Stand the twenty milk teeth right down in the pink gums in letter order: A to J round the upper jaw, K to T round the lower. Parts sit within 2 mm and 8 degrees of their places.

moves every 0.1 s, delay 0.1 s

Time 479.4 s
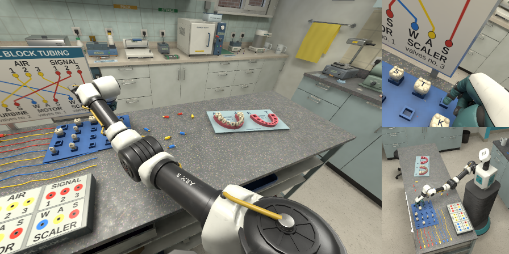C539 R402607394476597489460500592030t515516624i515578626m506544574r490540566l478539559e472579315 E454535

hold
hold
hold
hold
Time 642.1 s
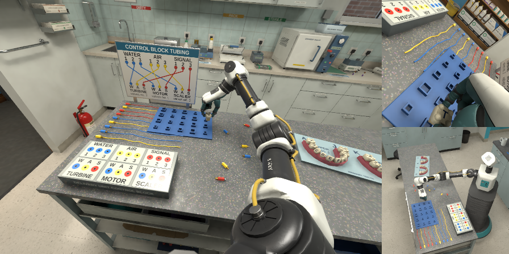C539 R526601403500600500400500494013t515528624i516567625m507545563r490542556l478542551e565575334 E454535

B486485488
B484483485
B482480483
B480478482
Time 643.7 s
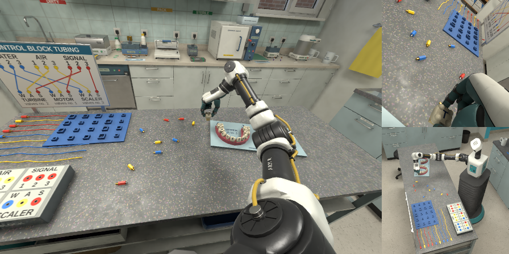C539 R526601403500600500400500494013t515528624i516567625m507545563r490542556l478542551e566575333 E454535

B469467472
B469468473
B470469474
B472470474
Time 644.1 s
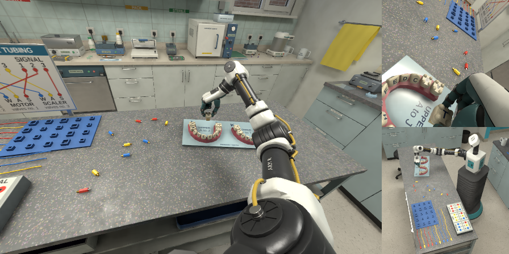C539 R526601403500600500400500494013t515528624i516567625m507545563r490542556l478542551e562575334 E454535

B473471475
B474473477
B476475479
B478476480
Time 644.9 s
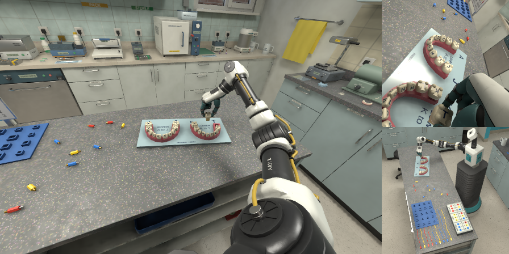C539 R525601403500600500400500494013t515528624i516567625m507545563r490542556l478542551e563575334 E454535

B489488490
B492491492
B494494495
B497497497
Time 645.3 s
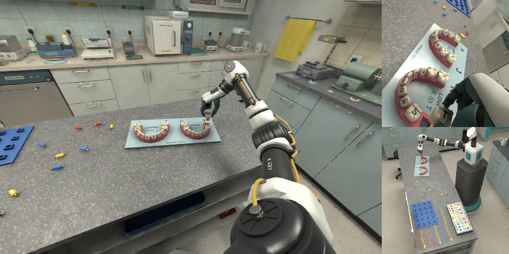C539 R525601403499600500400499494013t515528624i516567625m507545563r490542556l478542551e564575333 E454535

hold
hold
hold
hold
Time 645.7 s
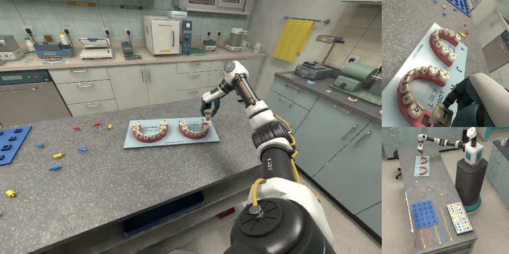C539 R526601403500600500400500494013t515528624i516567625m507545563r490542556l478542551e566575333 E454535

hold
hold
hold
R497502498
R496506498
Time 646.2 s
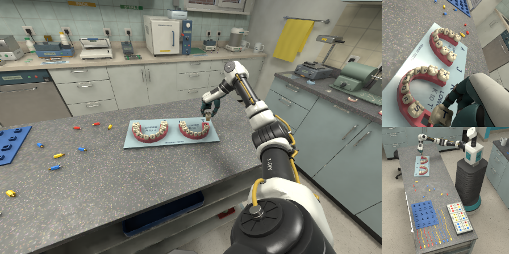C539 R526601403500600500400500494013t515528624i516567625m507545563r490542556l478542551e565575333 E454535

R497508498
R499508498
R500507498
R500504498
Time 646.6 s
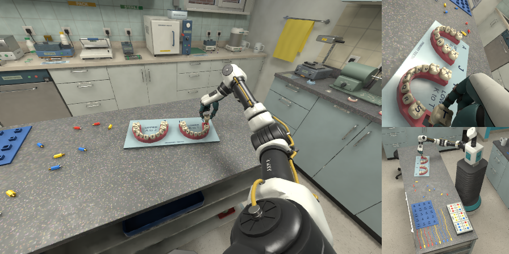C539 R525605403500600500400500494013t515528624i516567625m507545563r490542556l478542551e565576333 E454535

hold
R500499498
hold
hold
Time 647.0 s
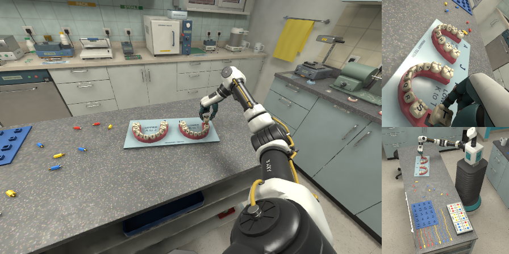C539 R524607404500600500400500494013t515528624i516567625m507545563r490542556l478542551e565577333 E454535

hold
R500500498
R500502498
R500504498
R500504498
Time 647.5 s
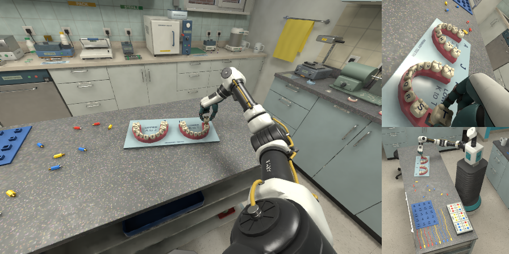C539 R524608404500600500400500494013t515528624i516567625m507545563r490542556l478542551e565577333 E454535

R500504498
R500503498
R500503497
R500504497
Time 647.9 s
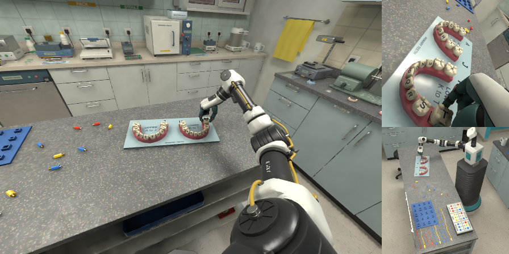C539 R524610404500600500400500494013t515528624i516567625m507545563r490542556l478542551e565578332 E454535

R500504498
R500504498
R500503498
R500502498
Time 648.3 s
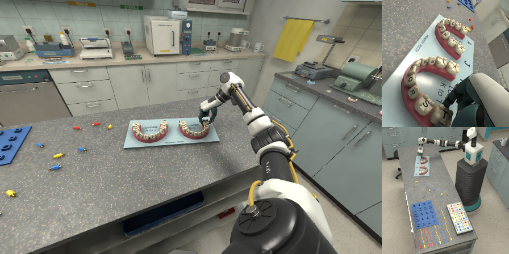C539 R524613404500600500400500494013t515528624i516567625m507545563r490542556l478542551e566579332 E454535

hold
hold
Rt502514496i501488497r500501500
R500497498t501506499i500495499
R500495498t500499500i500501500r500499500
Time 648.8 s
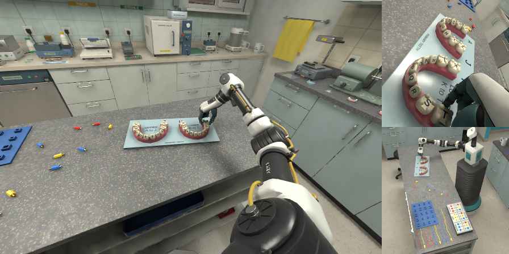C539 R524614404500600500400500494013t515528624i516567625m507545563r490542556l478542551e566579332 E454535

R500492498t500497500i501502500r500499500
R500485498t500496500i501504500
R500480498t500486500i500513500m500499504r500499502l500499501
R500479498t500479500i499521500m500500506r500499506l501498505
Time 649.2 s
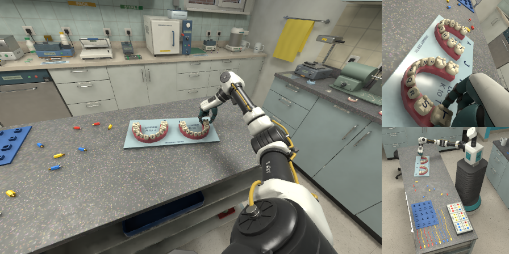C539 R524611404500600500400500494017t515525624i516569625m507545563r490542556l478542551e566578332 E454535

R500481498i499516500m500500506r500499505l500499504
R500479497m500500506l501498504
R500476498t500497500i500502500m500499505r500500502l501498503
R501479498m500499504r500500502l501498503
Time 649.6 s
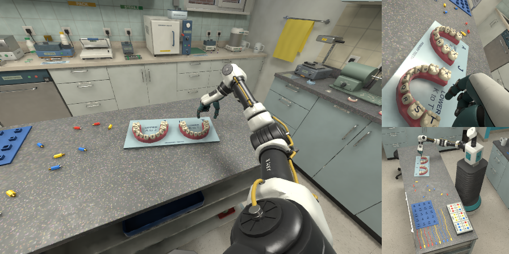C539 R524603404500600500400500494046t515505624i515588625m507544570r490540561l478540555e565576333 E454535

R500485498l500500502
R500491498r500500502
Rr500500502l500500501
Rl500500502
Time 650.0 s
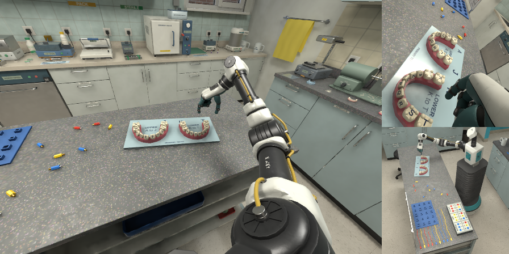C539 R525597404500600500400500494047t515504625i515589625m507543574r490540563l479539558e563574335 E454535

Rr500500502
hold
hold
hold
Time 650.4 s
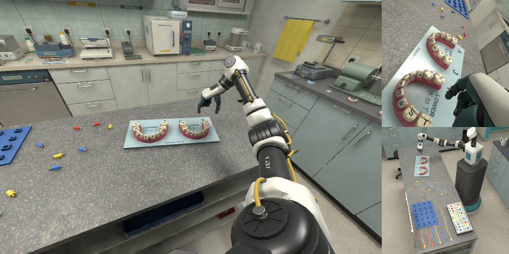C539 R525597404500600500400500494047t515504625i515589625m507543574r491540566l478539560e563574335 E454535

hold
hold
hold
hold
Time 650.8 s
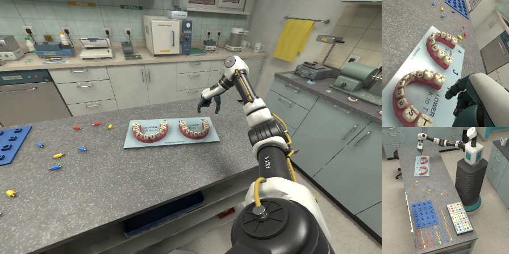C539 R525597404500600500400500494047t515504625i515589625m507543574r491540566l478539560e563574335 E454535

done
